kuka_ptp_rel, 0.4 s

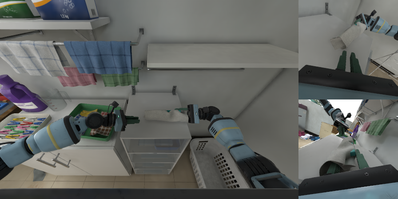R joints 51 25 -22 59 122 -86 49, 535 -169 923, 0 100 -1, 80 0 60, 41. L joints 65 49 -69 107 97 -26 147, 483 70 933, 30 -86 -42, -92 -37 12, 13. Torso joints 472. Base. Head 0 43. Camera 152 0 1398, 73 0 -68, 0 -100 0

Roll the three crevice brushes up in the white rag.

R: PTP_REL {A1 0.44, A2 0.16, A3 -1.31, A4 -1.48, A5 0.76, A6 0.00, A7 9.74}
R: GRIP(32.3)
